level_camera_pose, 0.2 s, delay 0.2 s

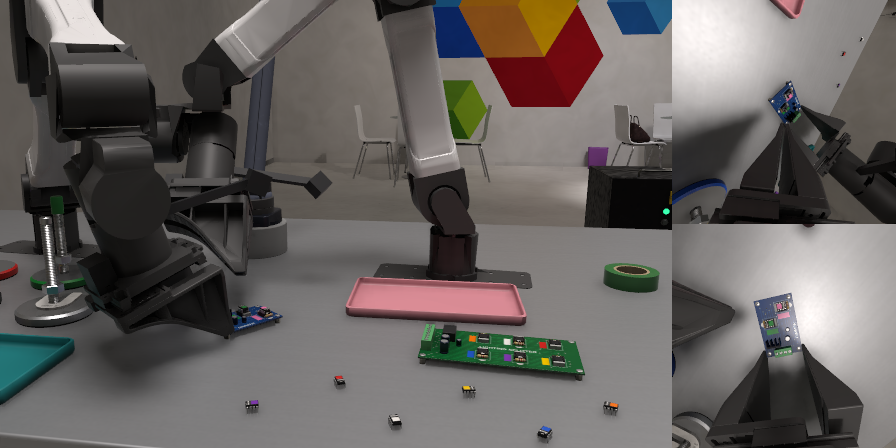R -124 226 583, 24 95 19, 65 -1 -76, 45. L -106 190 653, 1 75 -66, 0 -66 -75, 4. Camera 243, 0 22 98, 100 1 0
R469556396524595519565499424045 L473548413501575434500434425004

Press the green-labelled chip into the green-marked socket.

R469556396524595519565499424042 L474551406500574433501433426004
